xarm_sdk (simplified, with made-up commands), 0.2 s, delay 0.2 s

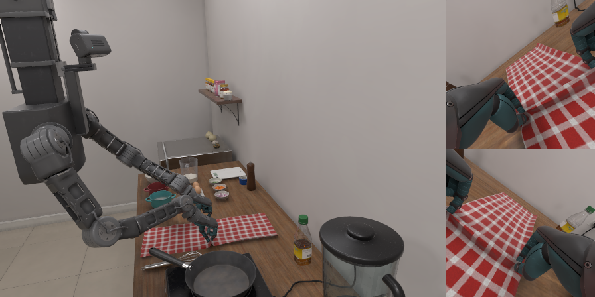R 560 -85 30, 1 -1 -100, 100 -3 1, 0, tips 15 39 123, 17 53 124, 7 45 62, -10 44 56. L 570 97 32, 2 0 -100, -100 4 -2, 0, tips 14 -40 122, 17 -55 124, 6 -45 63, -11 -44 56. Base. Camera 395 -1297 827, 19 94 -30, 97 -22 -5
right.set_servo_cartesian([560.4, -85.4, 29.8, 179.4, 0.4, 88.1])
right.set_gripper_position(0)
right.move_thumb(15.3, 38.8, 122.7)
right.move_index(16.8, 53.4, 124.0)
right.move_middle(6.9, 44.9, 62.3)
right.move_ring(-9.9, 43.5, 55.7)
left.set_servo_cartesian([569.6, 96.8, 31.6, -178.8, -0.2, -92.5])
left.set_gripper_position(0)
left.move_thumb(14.1, -39.6, 122.1)
left.move_index(16.8, -54.8, 123.5)
left.move_middle(6.4, -45.2, 62.8)
left.move_ring(-10.6, -43.6, 56.1)
base.move(0.0, 0.0, 0.0)

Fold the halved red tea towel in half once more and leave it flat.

right.set_servo_cartesian([560.3, -86.1, 36.5, 179.4, 0.5, 88.0])
right.move_thumb(19.1, 70.1, 107.5)
right.move_index(22.9, 22.6, 106.3)
right.move_ring(-9.9, 43.5, 55.6)
left.set_servo_cartesian([569.9, 98.1, 38.2, -178.9, -0.2, -92.5])
left.move_thumb(19.5, -68.3, 107.1)
left.move_index(22.3, -26.7, 107.5)
left.move_middle(6.3, -45.2, 63.2)
left.move_ring(-10.6, -43.6, 56.0)
base.move(0.0, -0.1, 0.0)
